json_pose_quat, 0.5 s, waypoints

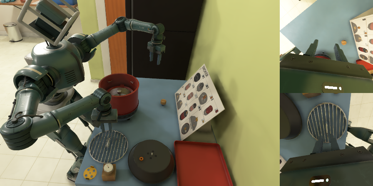R 389 -233 128, 1 -2 -100, -96 -27 -1, 24. L 524 301 250, -1 0 -100, 84 -54 -1, 54. Base. Camera 660 -734 803, -17 76 -62, 97 24 2
{"right": {"position": [0.389, -0.233, 0.128], "rotation": [0.003, 0.798, -0.603, 0.009], "gripper": 0.024}, "left": {"position": [0.524, 0.301, 0.250], "rotation": [0.003, -0.877, -0.481, 0.002], "gripper": 0.054}, "base": [0.000, 0.000, 0.000]}

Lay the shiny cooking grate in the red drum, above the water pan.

{"right": {"position": [0.386, -0.236, 0.035], "rotation": [0.001, 0.758, -0.652, 0.001]}}
